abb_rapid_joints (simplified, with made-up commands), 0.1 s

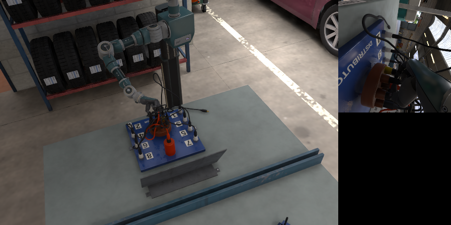R joints 91 95 -120 100 17 22 -9, 519 -421 90, 87 -16 -47, 23 97 11, 7, tips 16 31 106, 18 62 107, 6 44 69, -10 41 61, -21 40 55. Torso joints 730. Base. Camera 1709 -874 1283, -67 30 -68, 48 87 -9
MoveAbsJ [91.4,94.6,-120.3,100.4,17.0,22.1,-9.0], v10, fine, tool0;
g_MoveTo 6.8;
Set_thumb [16.3,31.3,106.1];
Set_index [17.9,62.2,107.0];
Set_middle [6.3,43.9,68.6];
Set_ring [-9.9,41.2,60.8];
Set_little [-21.4,39.6,55.2];
Set_torso [730.1];
Set_base [0.0,0.0,0.0];

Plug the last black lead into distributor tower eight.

MoveAbsJ [91.4,94.5,-120.2,100.4,16.9,21.9,-8.8], v20, fine, tool0;
g_MoveTo 15.3;
Set_thumb [17.3,24.3,108.1];
Set_index [17.1,68.5,107.8];
Set_middle [6.3,42.9,73.6];
Set_ring [-9.9,40.2,64.8];
Set_little [-21.4,38.6,59.2];
Set_base [0.0,-0.1,0.0];
